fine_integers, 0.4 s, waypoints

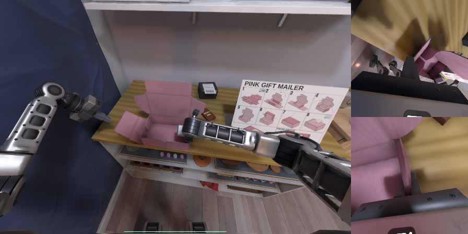R 465 -71 824, 45 -7 -89, -13 -99 1, 9. L 481 322 928, 19 -46 -87, 34 -80 50, 0. Base. Head 0 48. Camera 118 0 1345, 67 0 -74, 0 -100 0
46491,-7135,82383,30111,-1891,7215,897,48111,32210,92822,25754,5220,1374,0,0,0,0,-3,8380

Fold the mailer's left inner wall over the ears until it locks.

46527,-7134,82178,30033,-1865,7343,716,48513,31683,87266,25757,5213,1368,4,-1,3,0,9,8375
